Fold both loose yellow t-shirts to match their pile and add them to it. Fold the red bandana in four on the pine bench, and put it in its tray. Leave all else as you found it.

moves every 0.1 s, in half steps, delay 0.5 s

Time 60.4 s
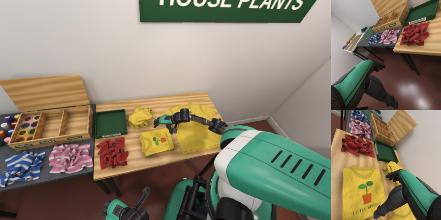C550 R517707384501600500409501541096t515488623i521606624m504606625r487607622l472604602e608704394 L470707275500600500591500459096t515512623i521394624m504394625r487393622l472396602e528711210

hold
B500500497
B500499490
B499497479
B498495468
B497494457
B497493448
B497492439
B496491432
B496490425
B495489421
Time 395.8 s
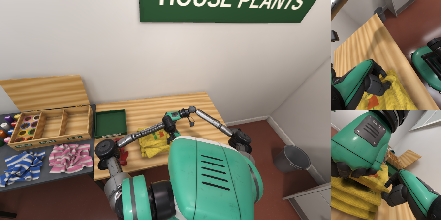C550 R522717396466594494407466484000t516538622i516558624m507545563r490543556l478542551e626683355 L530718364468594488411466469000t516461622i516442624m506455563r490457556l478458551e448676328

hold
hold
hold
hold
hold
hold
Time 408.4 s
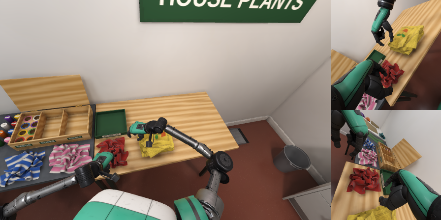C550 R473694358483598505405482525020t515522624i515571626m506543575r490540566l479539560e579669315 L449694316500600500483500401020t515478625i515429625m506456574r490460566l478461560e369669259

hold
hold
R504502500499512498500
R512506504497524497500
R517508504497530497500
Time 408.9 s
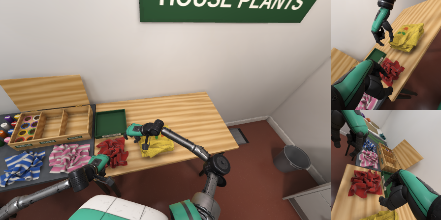C550 R471695355483598504405482526020t515522624i515571626m506543575r490540566l479539560e575669312 L447695314500600500483500401020t515478625i515429625m506456574r490460566l478461560e366669256

R517508506497530497500
R519510505497530497500
R522512506496528495500
R525514507496528495500
R525514507496530495500
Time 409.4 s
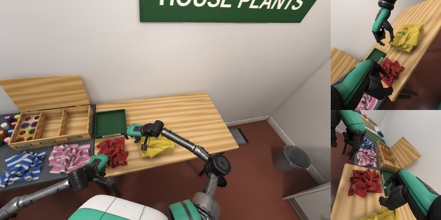C550 R471695356484599505407484533020t515522624i515571626m506543575r490540566l479539560e576668312 L446694314500600500483500401020t515478625i515429625m506456574r490460566l478461560e366669256

R526514507497530497500
R526514507497530497500
R527514508497530497500
R527514508496530495500
R525514507496528495500
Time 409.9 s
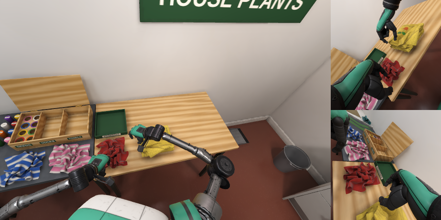C550 R477698357489599505418488556020t515522624i515571626m506543575r490540566l479539560e579668310 L446694314500600500483500401020t515478625i515429625m506456574r490460566l478461560e366669257

R525514507496528495500i500499500
R525514507496530495500t500501500
R525512507496530495500
R520512507497530497500e497496503
R517510506497530497500
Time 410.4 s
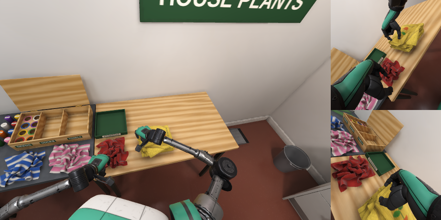C550 R484702359493600504436492576020t515522624i515571626m506543575r490540566l479539560e582668308 L447694314500600500483500401020t515478625i515429625m506456574r490460566l478461560e366669257

R515508505496530495500
R512506504496526495500
R510504503499518496500
hold
hold
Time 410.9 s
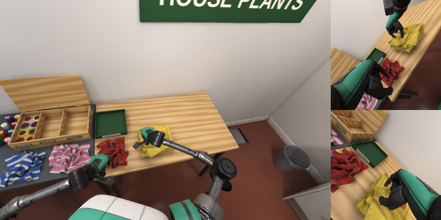C550 R490705361497600502457497590019t515523624i515570626m506543575r490540566l479539560e582668308 L447694314500600500483500401020t515478625i515429625m506456574r490460566l478461560e366669257

hold
R501518502
R504536505
R509544505
R508536503
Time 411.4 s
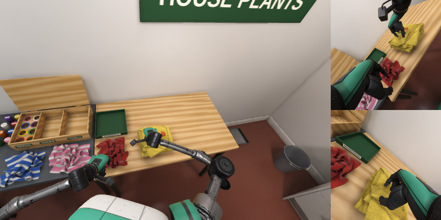C550 R493707362500600500475500597019t515523624i515570626m506543575r490540566l479539560e580668309 L446695314500600500483500401020t515478625i515429625m506456574r490460566l478461560e366669257

R505530502
R505524502
R503518503
R503510501
R500504500
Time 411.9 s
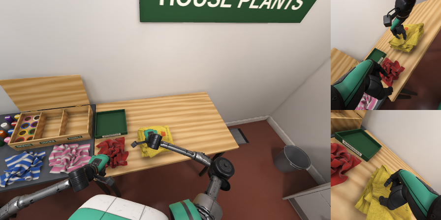C550 R494713363500600500475500597019t515523624i515570626m506543575r490540566l479539560e580670308 L447695314500600500483500401020t515478625i515429625m506456574r490460566l478461560e366669257

hold
Rt500502500i500498500
Rt500504500i500494499m500500499
Rt501510498i501489497m500500497r500500497l500500498
Rt501514497i501485496
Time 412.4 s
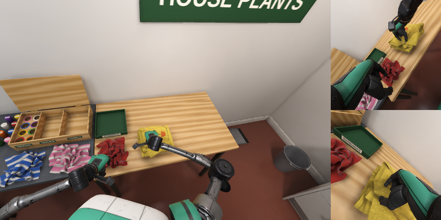C550 R495718363500600500475500597019t515523624i515570626m506543575r490540566l479539560e581672307 L447695314500600500483500401020t515478625i515429625m506456574r490460566l478461560e366669257

Ri501489497m500500497r500500497l501500497
Ri501493498m500500497r500500497l501501497
Rt500505499i501496499m500500497r500500497
R501500497i500496499m500500497r500500497l500500498
Rt500505499i500496499m500500497r500500497l500500498
Rt500505499i500495499m500500497l500500498
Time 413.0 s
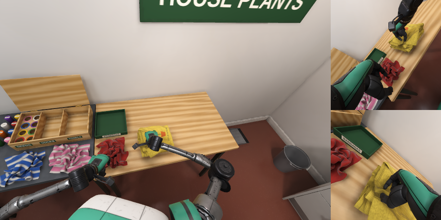C550 R495718363500600500475500597001t516534622i516558623m506543572r490540564l479539558e581672307 L447695314500600500483500401020t515478625i515429625m506456574r490460566l478461560e366669257

R500500500t500506499i501494499m500500497r500501497l500501498
Rt500506498m500500497l500501498
Rt500507498i501493498
R499500498t500508498i501492498m500501498r499501499l500501499
Rl500501499
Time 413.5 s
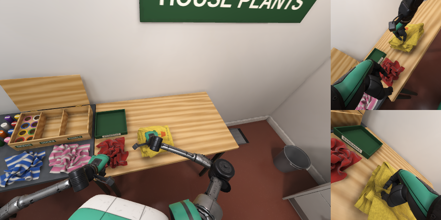C550 R495718363500600500475500597000t516538622i517555622m506544567r490540559l479539554e581672307 L447694314500600500483500401020t515478625i515429625m506456574r490460566l478461560e366669257

Rt500509497i501492497r499501499
Rt501510497i502491497m500501499r500501499
R502500499t501511497r500502499
hold
Ri501490496
Rt500511496
Ri501489496
hold
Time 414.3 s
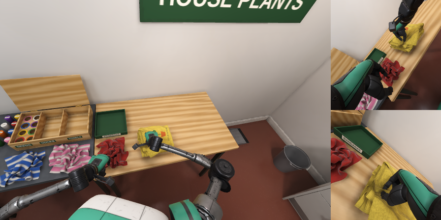C550 R495719363500600500475500597000t516538623i517554624m506545563r490542556l478542551e581672307 L447694314500600500483500401020t515478625i515429625m506456574r490460566l478461560e366669257

R500496500
R500494500503500501500t501512496
R502488499507500501500
R504482500508500503500
R506472504508500503500
R506466504507500501500
R507462506507500501500
R507458508507500501500
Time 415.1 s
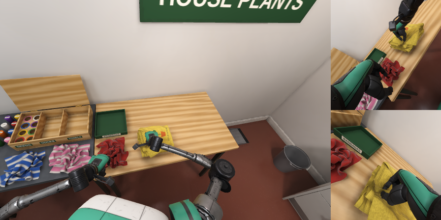C550 R495718363500600501475499597000t516538624i516554624m506545562r490543556l478542551e581672307 L447695314500600500483500401020t515478625i515429625m506456574r490460566l478461560e366669257

R505466507505500502500
R503480503e504488500
Re503490501
hold
hold
